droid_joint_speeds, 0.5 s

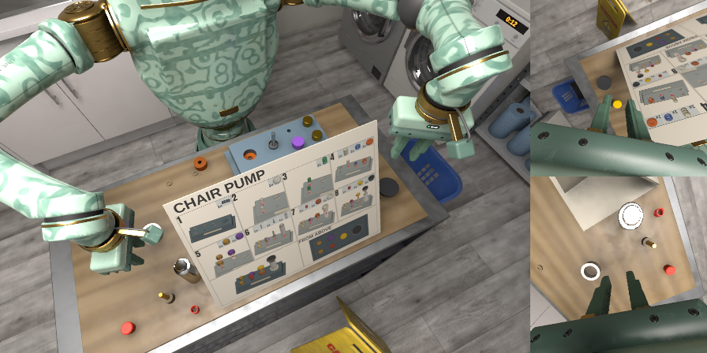R joints 109 56 -103 97 128 -103 -2, 502 -316 143, 0 1 -100, 97 -26 0, 26. L joints 105 33 -77 73 142 -136 58, 571 232 255, 0 -1 -100, -55 -84 0, 24. Torso joints 319. Base. Camera 754 -124 729, -45 17 -87, 40 91 -3

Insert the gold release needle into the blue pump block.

[-0.26, -0.42, 0.10, -0.81, -0.07, 0.09, -0.43, 0.77, 0.00, 0.00, 0.00, 0.01, 0.00, 0.00, 0.01, 0.79, 0.000, 0.000, 0.000, 0.000]
